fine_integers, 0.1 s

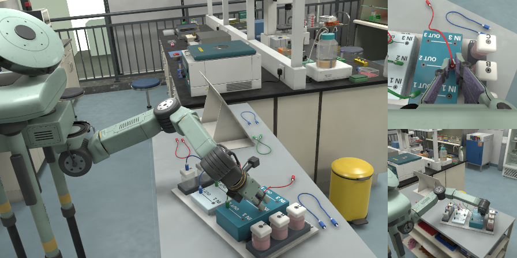R 791 -298 105, 54 31 -78, 50 -86 1, 11. Base. Camera 527 -1152 750, 9 91 -41, 99 -14 -8
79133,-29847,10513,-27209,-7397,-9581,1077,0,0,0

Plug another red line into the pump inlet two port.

78984,-29982,9025,-27279,-7333,-9309,553,-10,-8,0
